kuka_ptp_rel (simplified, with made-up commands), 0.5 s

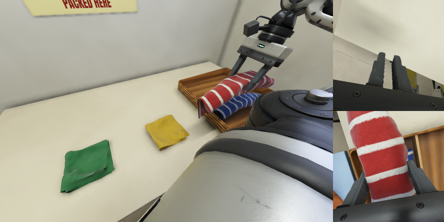R joints 79 129 -61 118 -60 100 -77, 175 -471 200, 10 23 -97, 95 -30 3, 61. L joints 115 79 -103 126 100 -96 46, 328 314 133, -1 0 -100, -3 -100 0, 14. Torso joints 327. Base. Head -43 46. Camera 99 -55 401, 51 -48 -72, -68 -73 0

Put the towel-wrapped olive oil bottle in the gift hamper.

R: PTP_REL {A1 1.19, A2 5.14, A3 -3.79, A4 -8.77, A5 -2.62, A6 4.61, A7 -13.71}
R: GRIP(52.9)
